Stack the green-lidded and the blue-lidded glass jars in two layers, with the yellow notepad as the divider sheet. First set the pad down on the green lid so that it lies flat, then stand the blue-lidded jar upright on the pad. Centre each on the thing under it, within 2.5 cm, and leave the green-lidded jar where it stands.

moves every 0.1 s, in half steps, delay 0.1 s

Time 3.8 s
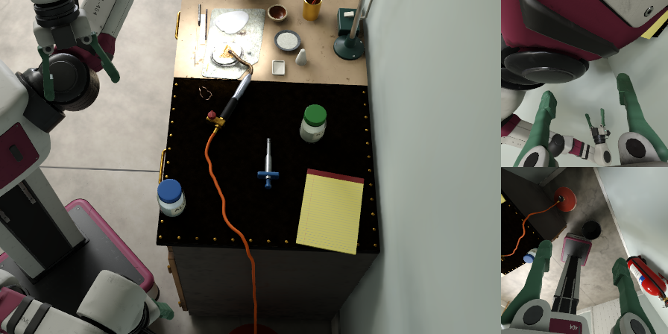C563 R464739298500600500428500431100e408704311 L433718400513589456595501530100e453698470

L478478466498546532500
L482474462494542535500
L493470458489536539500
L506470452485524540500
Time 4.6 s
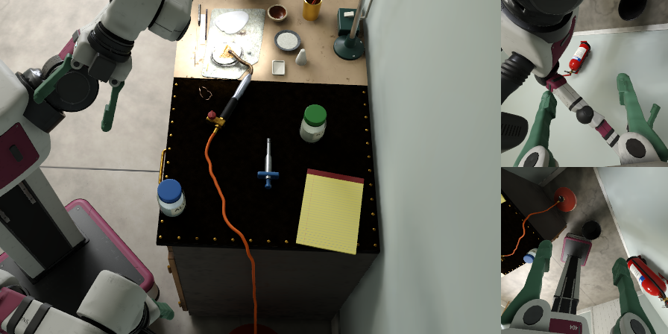C563 R464740298500600500428500431100e408704311 L435709380445568451581557489100e469702460

L576512438495468552500
L588524440497462550500
L597540446501458551500
L605556456503454549500e508556512
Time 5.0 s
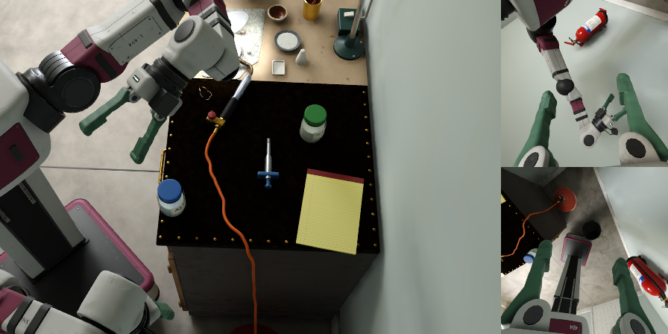C563 R464740298500600500428500431100e408703311 L452713367437541434552585503100e477714458

L611574467506452548500e501558518
L620588479507444552500e492564523
L644592489509428573500
L685590508508406617500
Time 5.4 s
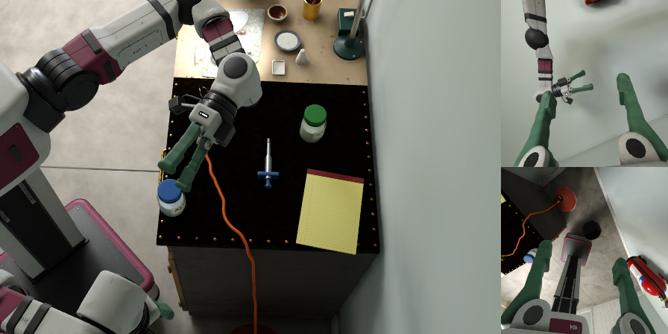C563 R464739298500600500428500431100e408703311 L479730361455520413507598519100e477728461

L713600538499394654500
L710630576490392669500
L681670613482396671500
L638706636477400663500
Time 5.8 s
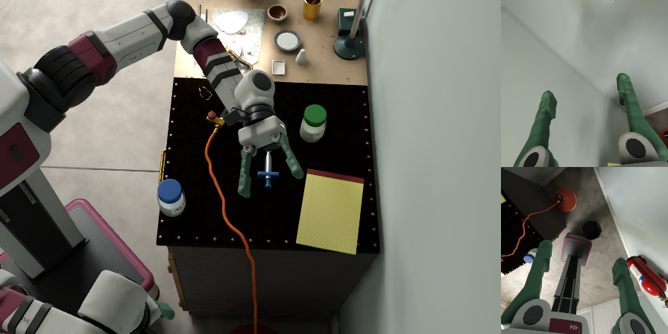C563 R464740298500600500428500431100e408703311 L523756374523502403410538480100e468750469

L589706629482408637500
L552670597494424603500
L536618559508444568500
R500500498 L528570527519464544500
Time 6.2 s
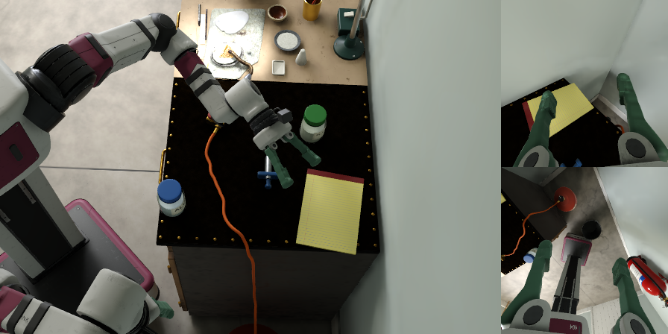C563 R464739299500600500428500431100e408704311 L540797400563536431445458428100e456764472

L521540510525476531500
L513524504528482523500
L507518507529486521500
L501514508529488521500
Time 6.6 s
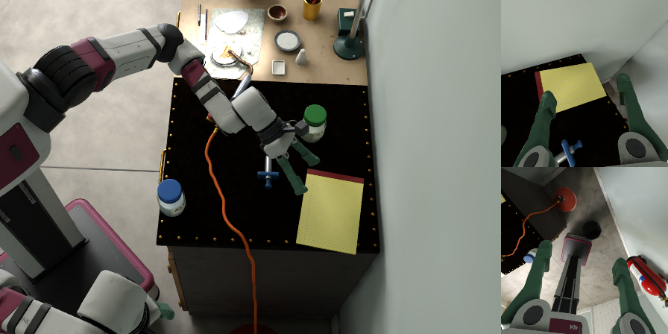C563 R464739298500600500427500431100e408703311 L545806402563561451468462413100e460767467

L495510507527492521500
L490508508525494521500
L488504510523494520500
L484502509521496520500
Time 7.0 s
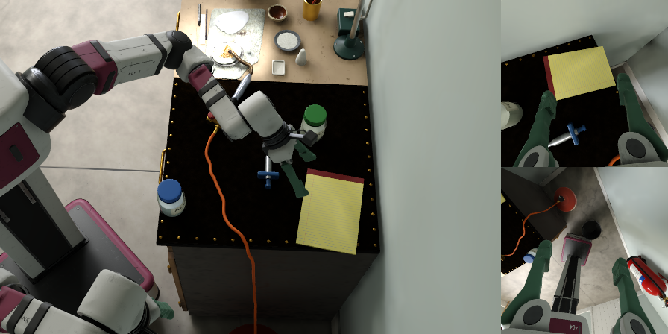C563 R464739298500600500428500431100e408703312 L543808404554578468479476405100e465767462

R498500500 L482500509521498518500
L482496509520498516500
L484494509518498515500
L484494509516498513500
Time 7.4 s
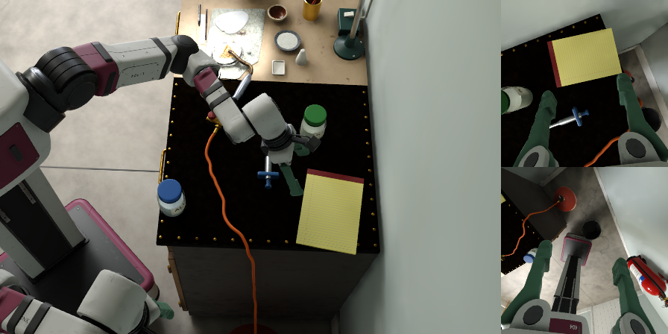C563 R464739298500600500428500431100e408703311 L539808406544588482483488402100e469766459

L484494507514500511500
L487494506510500510500
L489494506509500508500
L491496506507500505500
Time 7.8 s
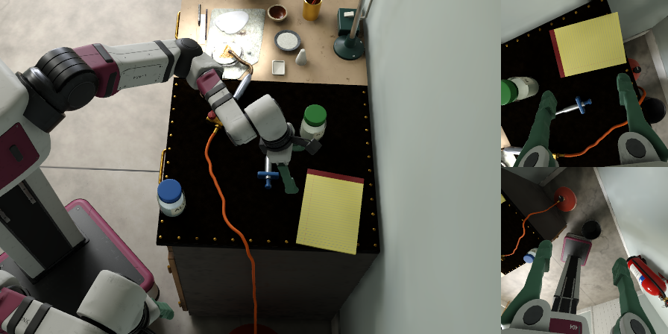C563 R464739298500600500428500431100e408704311 L536807408537593491484497401100e472766456

L493496503505500505500
hold
L498498502502500502500
hold
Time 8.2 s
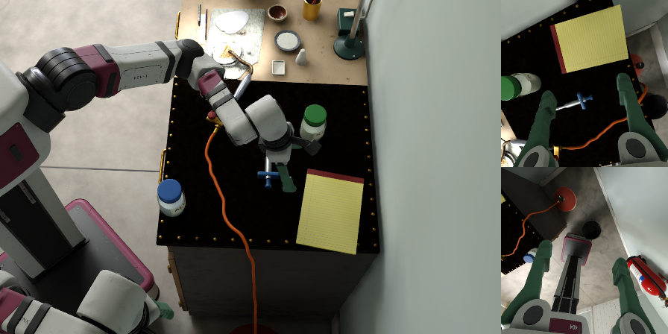C563 R464739298500600500428500431100e408704311 L535806409534594494484499401100e473765455

L500500500
hold
L500500500500500500460
L510512500500500500460
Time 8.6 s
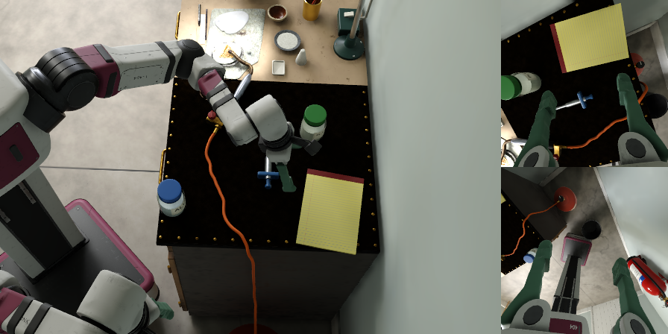C563 R464739298500600500428500431100e408704311 L535806409533594494484500401100e473765455

L527530499500500498460
L539548497
L547560498500500500460
L551566497500500500460
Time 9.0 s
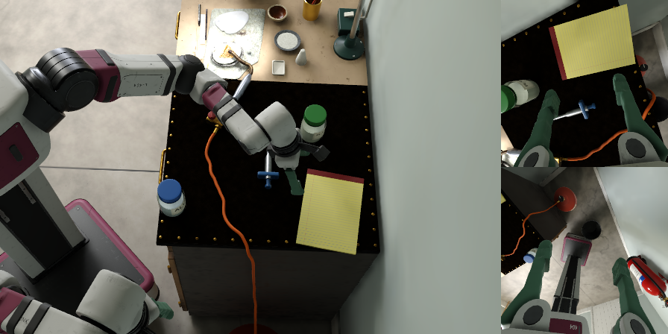C563 R464739298500600500428500431100e408704311 L542814409533594494484500401086e473771449

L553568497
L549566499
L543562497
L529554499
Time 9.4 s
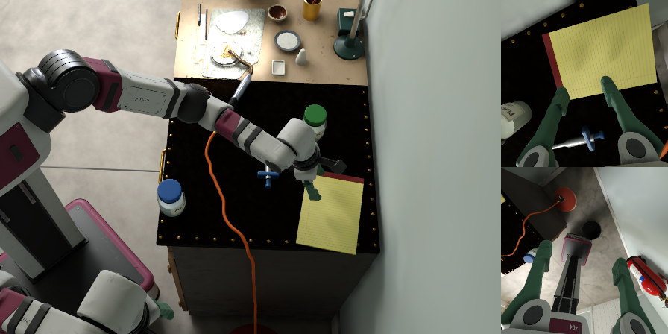C563 R464739298500600500428500431100e408704311 L553829408532594494484499401050e476777433

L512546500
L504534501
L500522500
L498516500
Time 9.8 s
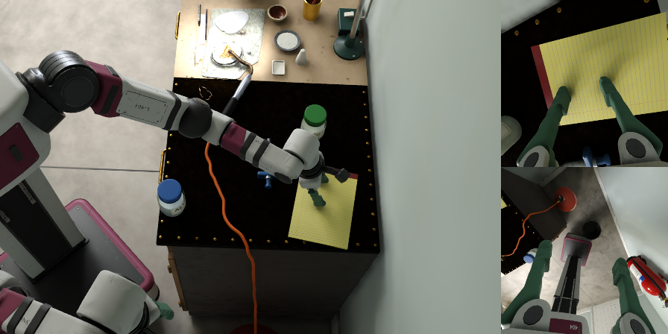C563 R463739298500600500428500431100e408704311 L556837408534594494484500401050e478778424

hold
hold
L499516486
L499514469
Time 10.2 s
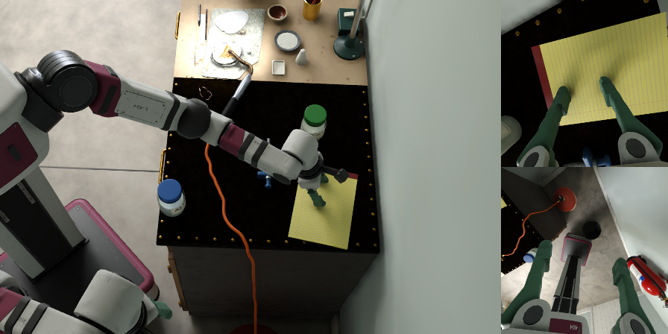C563 R463739298500600500428500431100e408704311 L556837408534594495484500401050e477778424

L497514449
L498514431
L499514425
L498514429
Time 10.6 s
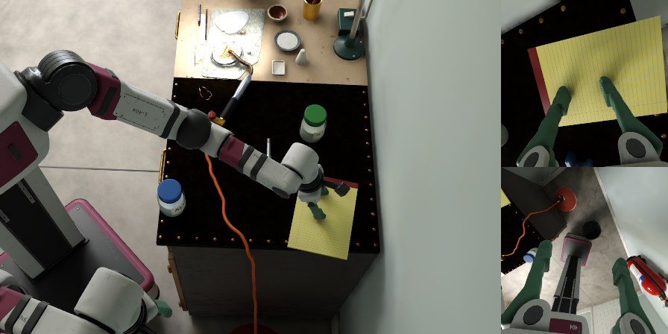C563 R463739299500600500428500431100e408704311 L556837398534594495484500401050e478778417

L498514445
R506502499 L498514463
hold
R506500501
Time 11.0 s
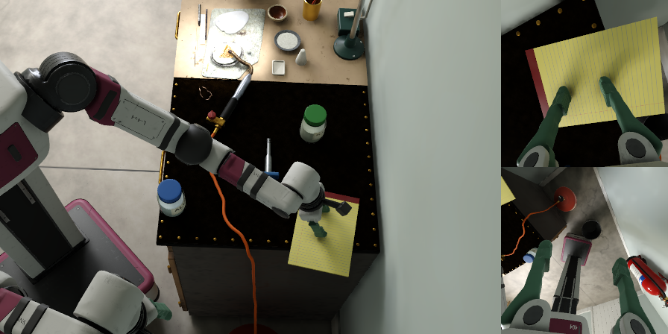C563 R463739298500600500427500431100e408704311 L556837387534594495483500401050e479777407

L498514498
hold
hold
L498494498
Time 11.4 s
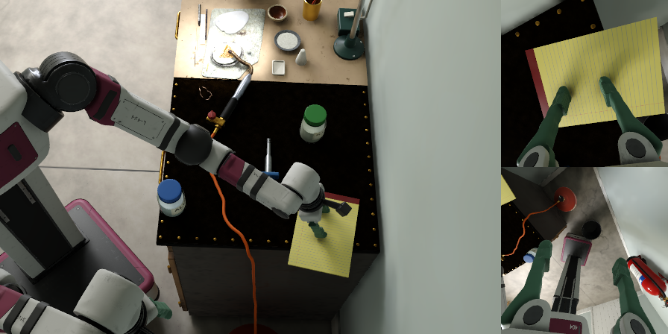C563 R463739298500600500428500431100e408703311 L556837387534594495483500401050e478777406

L497476495502500500500
L490460488509506495500
L477458480516514493500
L468474474522518492500
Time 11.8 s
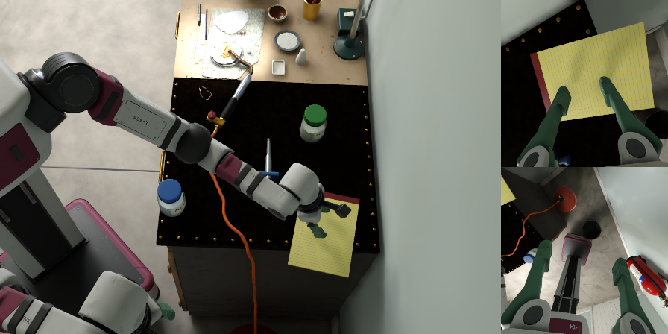C563 R464740298500600500428500431100e408702312 L554831385536593498480505402050e477779409

L467490470524520490500
L467498466526522490500
Re501510494 L468500464526522490500
L468498464524520488500
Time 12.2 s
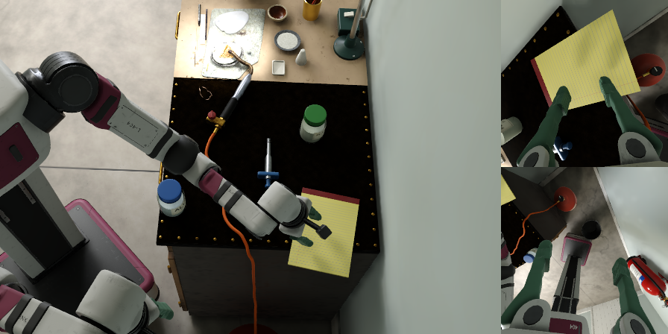C563 R464739298500600500428500431100e408702312 L547829378543590508466525409050e471785405

L466498465524520488500
L466496465524520488500
L467498468526520488540
L469500470526520490540
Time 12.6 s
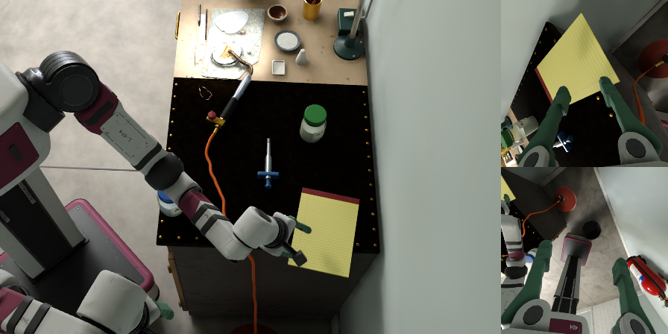C563 R464739298500600500428500431100e408703311 L539828371553583517456545422050e462790397

L473500471524520490540
L477502471524522488540
L478506474524522488540
L483508479524520488538
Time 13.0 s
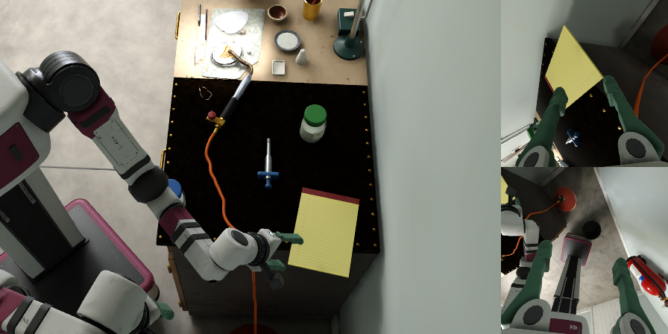C563 R464739298500600500428500431100e408703311 L533828364563574523449562441066e454793391

L491512484524520488500
L497518491526520488500
L505522497524520490500
L510524500524522490500
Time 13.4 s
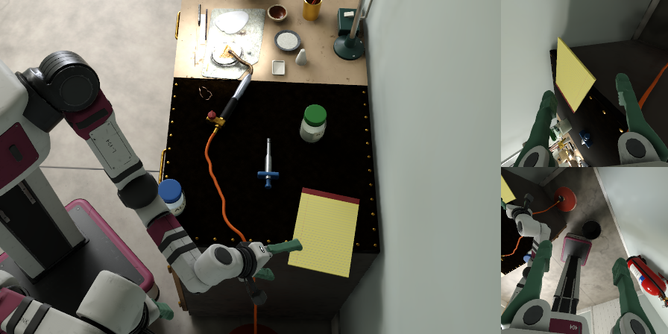C563 R464739298500600500428500431100e408703311 L532832361573563526447576463100e448794388

L513526504522520490500
L511522504518516491500
L508514503511510494500
L502506500505506497500
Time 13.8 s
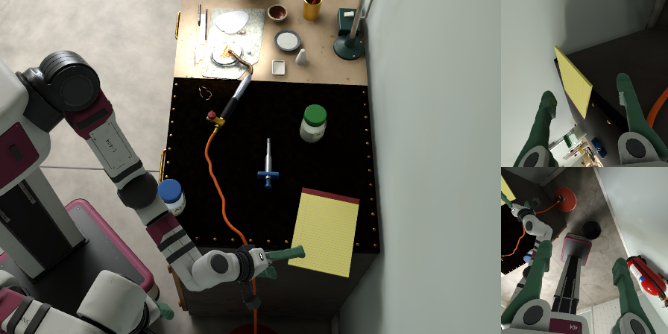C563 R464739298500600500428500431100e408704311 L534837362580554525449584483100e448794388

hold
hold
hold
L513502504
L527504509
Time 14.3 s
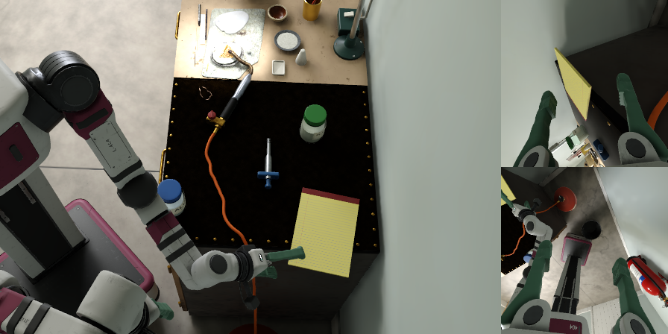C563 R464739298500600500428500431100e408704311 L534837361581553524450585485100e448795389

L535504510
L539504511
L537506511
L535504510
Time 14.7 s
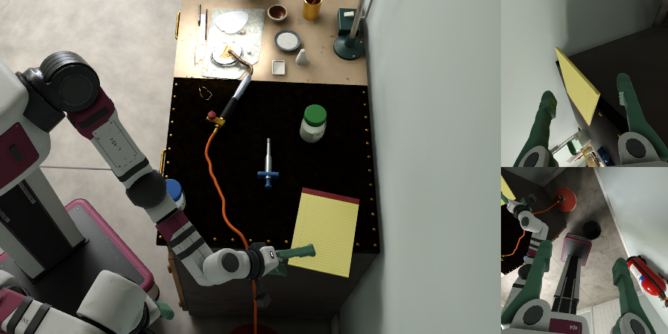C563 R464739298500600500428500431100e408704311 L543838364581553525450585485100e456790387

L529502507
L523502506
L511502504
hold
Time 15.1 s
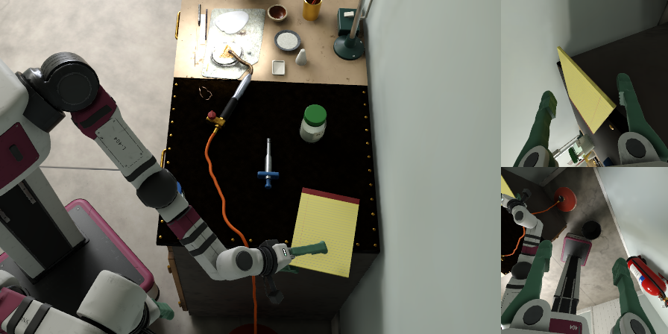C563 R464739298500600500428500431100e408703311 L548839366581553525450585485100e460786385

L500500500
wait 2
L500500500500500500460
L500500500500500500460
L500500500500500500460
hold
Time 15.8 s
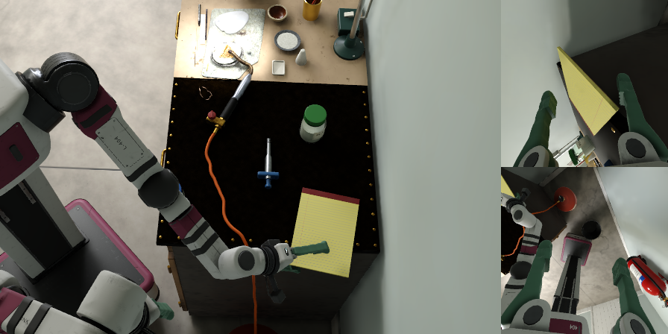C563 R464739298500600500428500431100e408703311 L549839366581553524450585485100e460786385

hold
L500498500500500500460
L500498500500500500460
L500500502500500500460
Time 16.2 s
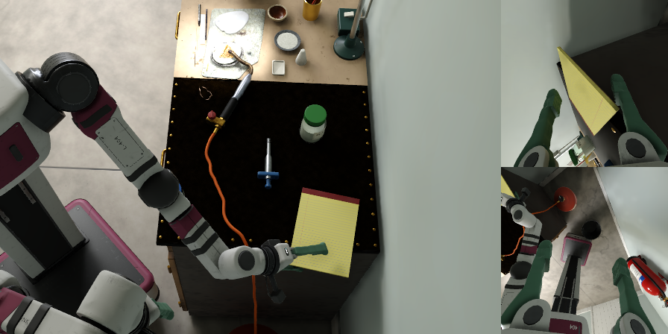C563 R464739298500600500428500431100e408703311 L549839366581553524450585485079e460786385

L500500500500500500460
L500500500500500500460
L498498500500500500460
L498500500500500500460
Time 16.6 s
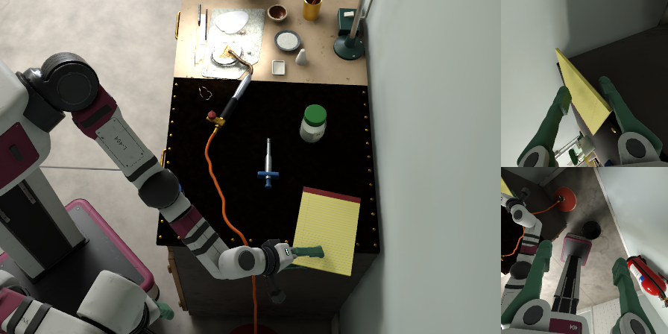C563 R464739298500600500428500431100e408703311 L549839366581553524450585485039e460786385

L500500500500500500466
hold
hold
hold
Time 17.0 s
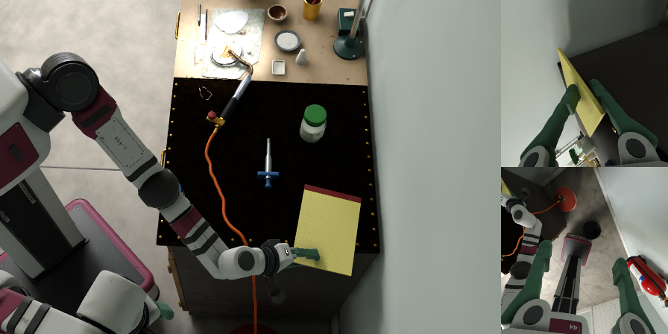C563 R464739298500600500428500431100e408703311 L549839366582552525450585485017e460786385

hold
L496510501497498506500
L496508499497498506500
L496492499498498502500
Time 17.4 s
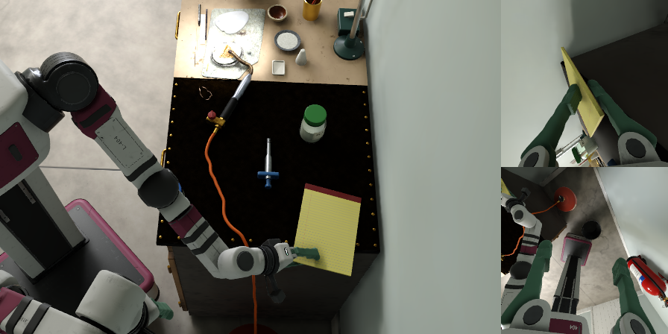C563 R463739298500600500428500431100e408703311 L549837366583550525452587487012e460786385

L496472499496496499500
L498454502497496495500
L503432505500498488500
L504418513503498484500
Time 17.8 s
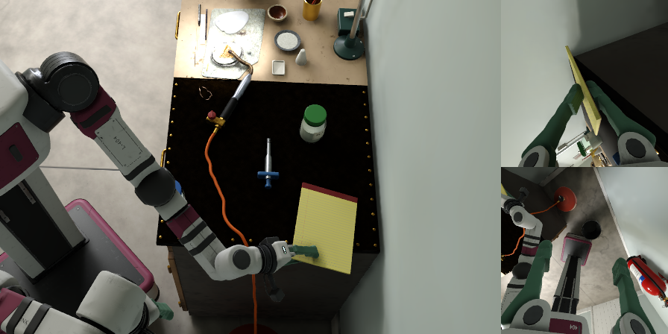C563 R464739298500600500428500431100e408704311 L549830366586545526457589488005e458789388

L505416527503496482500
L513428553503494480500
L519444578501492482500
L520456593500492486500
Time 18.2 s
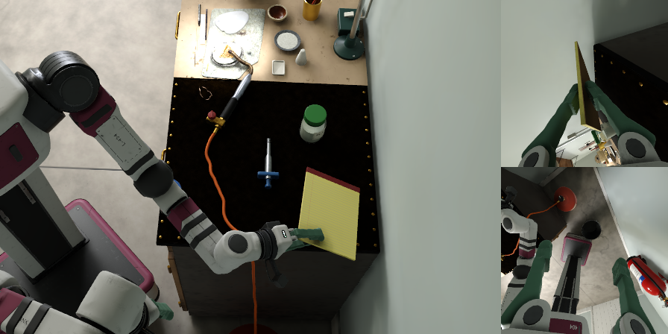C563 R463739298500600500428500431100e408703311 L551813372590534529469594488004e456793396

L519464599500492488500
L517462598500494488500
L511456597500494486500
L506452594502496486500
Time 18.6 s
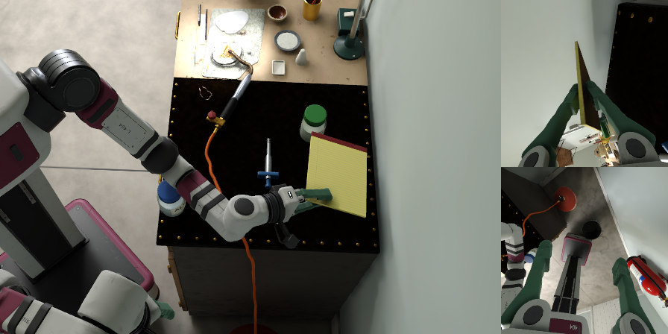C563 R464739298500600500428500431100e408703311 L555804394591526533478597486004e458795412

L502448592503500484500
L496442591503504480500
L491438586506508479500
L482438578508514479500
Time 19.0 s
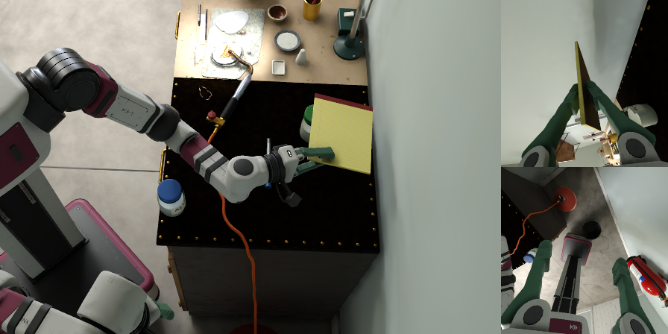C563 R464739298500600500428500431100e408703311 L556793414593514532489599487004e458793434

L474440568510520477500
L466456553510526479500
L463480536509530485500
L463512528509532495500
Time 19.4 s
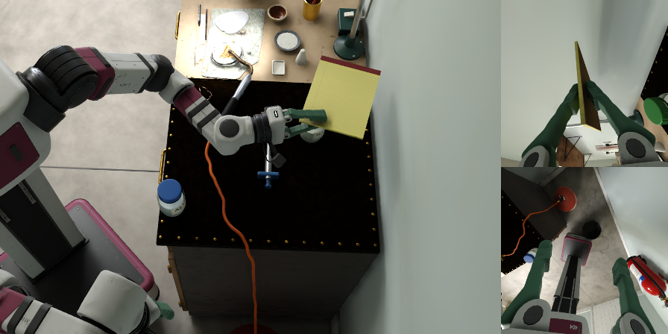C563 R464739298500600500428500431100e408703311 L550781430598498517503600493004e452781461

L461540528507532505500
L461562536508528514500
R500500500 L462574540507524519500
L471564536505516517500
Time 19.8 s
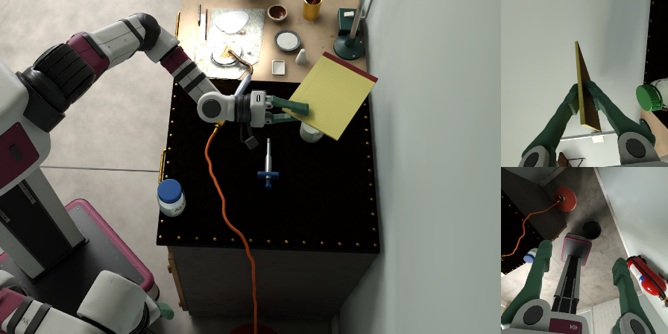C563 R464739298500600500428500431100e408704311 L542789436600500493499600498004e445767477

L481542525504510513500
L492520513
L498506502
hold
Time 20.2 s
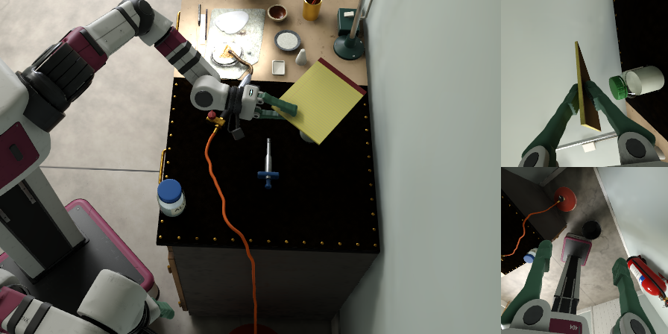C563 R464739298500600500428500431100e408703311 L537799442598511484489599501004e442761481

hold
hold
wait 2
L498496500
hold
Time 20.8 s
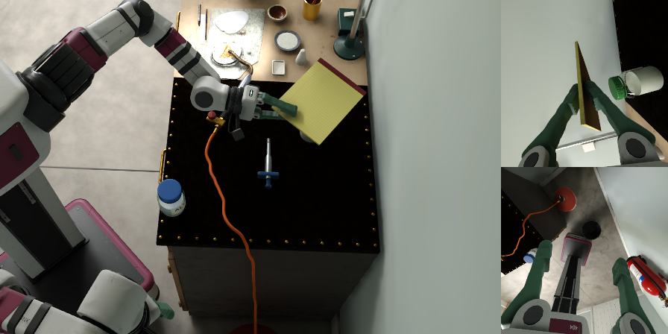C563 R464739298500600500428500431100e408703311 L537799442598511484489599501004e442762481

hold
hold
L498516498
L497532495
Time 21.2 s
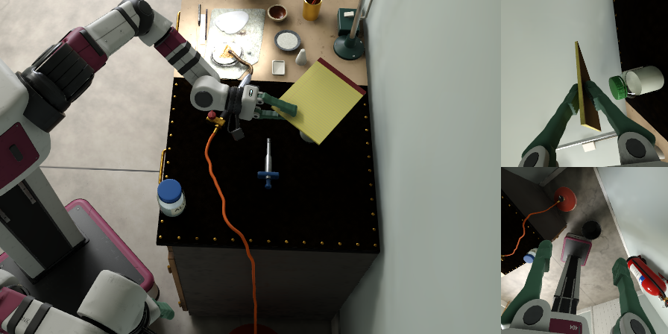C563 R464739298500600500428500431100e408703311 L537799442598511484489599502004e442762481

L497542493
L497546493
L496542497
L498534500
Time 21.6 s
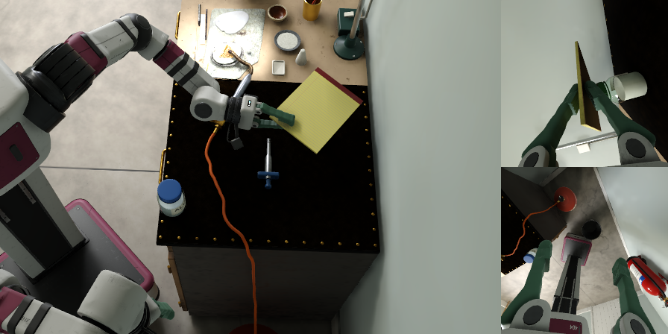C563 R464739298500600500428500431100e408703311 L536809441598510484490599501004e440770477

L498524500
L498516500
L498510500
hold
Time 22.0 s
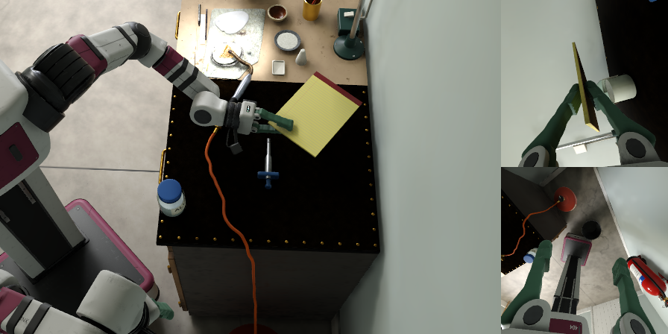C563 R464739298500600500428500431100e408703311 L536814441598510484490600502004e440774474

L500502500
hold
L500500500500500502528
hold
hold
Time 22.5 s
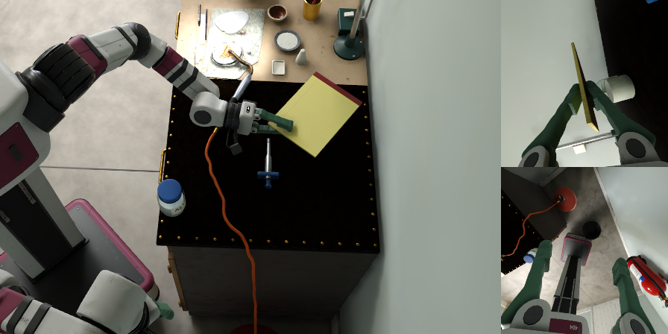C563 R464739298500600500428500431100e408703311 L536814441598510484490599502004e440775474

hold
L500500500
hold
hold
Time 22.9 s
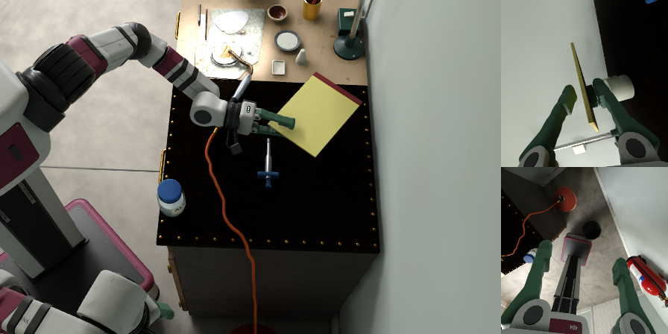C563 R464739298500600500428500431100e408703311 L536814441598511484489599502034e440774474

hold
L496500501
L479498504
L458498507
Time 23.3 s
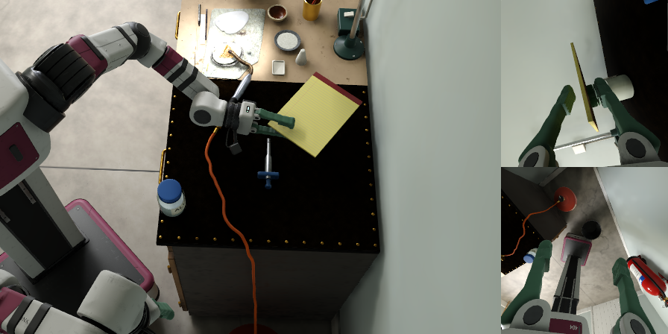C563 R464739298500600500428500431100e408703311 L535814441598511484489599502034e439774474

L439500510
L429500512
L435498511
L450498507
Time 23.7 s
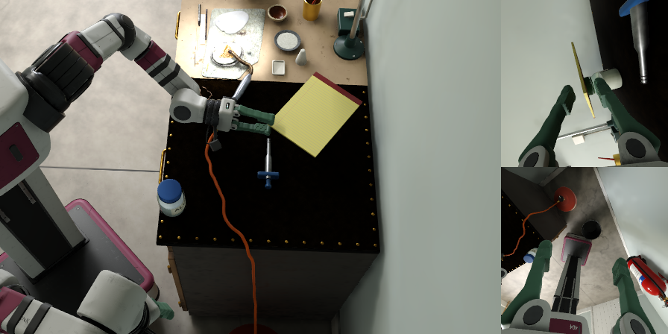C563 R464739298500600500428500431100e408703311 L521814443598511485489599502034e430772478

L473500503
hold
hold
L500500500
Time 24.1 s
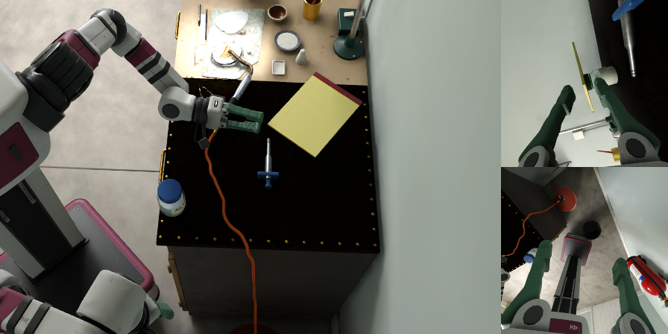C563 R464739298500600500428500431100e408703311 L516814444598511484489599502034e425771480

hold
R498492500 L500492500
R498480500e500482500 L500480500e500482500
R500468500e501474496 L500468500e500468498
R500460500e500456502 L498458500e500460498
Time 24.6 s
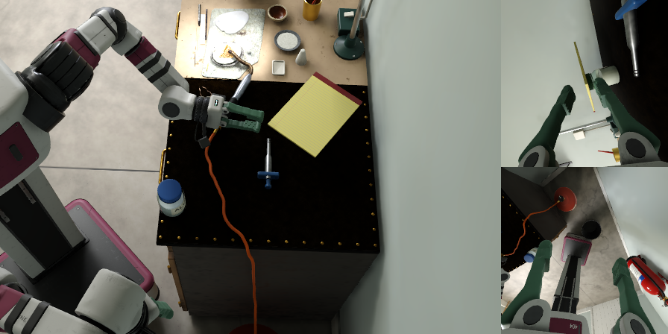C563 R464737298500600500428500431100e408701311 L517812444598511484489599502034e425769480

R500452500e496442509 L498450500e501454504
R500446500e497442508 L500448500e501450504
R500450500e497450504 L500452500e502454502
R500456500e500458500 L500458500e500458500
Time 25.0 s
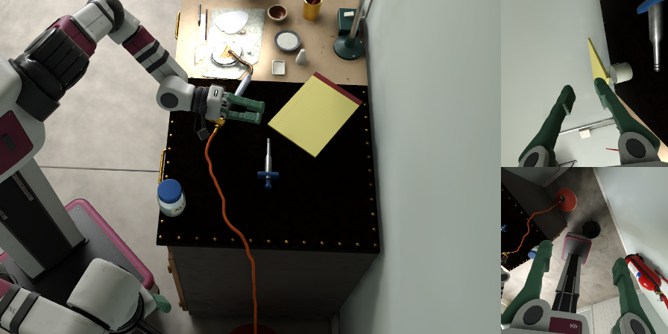C563 R463727298500600500428500431100e407690312 L516801444598511484489599502034e426758481

R502456498e500458500 L500458500e500458500
R502458498e500458500 L500458500e500458500
R500458498e500458500 L500456500e500458500
R500456500e500456500 L498454500e500456502
